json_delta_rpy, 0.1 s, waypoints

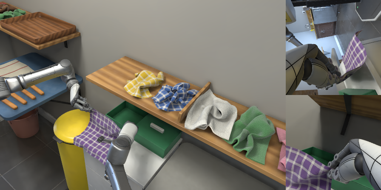R 691 -47 848, 33 47 -82, 88 17 45, 0, tips 18 45 135, 28 54 136, 8 51 135, -11 47 60. L 670 199 855, 43 -75 -50, 87 50 0, 0, tips 18 -45 135, 26 -56 136, 7 -51 135, -11 -46 60. Base. Camera 162 -571 1637, 62 51 -60, 67 -74 7

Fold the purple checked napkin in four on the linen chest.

{"right": {"position": {"x": -4.9, "y": -1.2, "z": -15.0}, "rotation": {"roll": -0.5, "pitch": -2.4, "yaw": -0.9}, "thumb": {"thumb_x": 2.9, "thumb_y": 22.3, "thumb_z": -9.9}, "index": {"index_x": -5.5, "index_y": -12.2, "index_z": -5.4}, "middle": {"middle_x": -2.5, "middle_y": -10.6, "middle_z": -5.3}, "ring": {"ring_x": 0.0, "ring_y": 0.1, "ring_z": 0.0}}, "left": {"position": {"x": -16.2, "y": -3.1, "z": -17.8}, "rotation": {"roll": 0.2, "pitch": -0.3, "yaw": 0.0}, "thumb": {"thumb_x": 2.5, "thumb_y": -24.7, "thumb_z": -10.3}, "index": {"index_x": -3.0, "index_y": 10.9, "index_z": -4.3}, "middle": {"middle_x": -1.7, "middle_y": 10.1, "middle_z": -5.2}, "ring": {"ring_x": 0.0, "ring_y": 0.1, "ring_z": 0.3}}, "base": {"forward": 0.2, "left": 0.0, "turn_left": 0.0}}
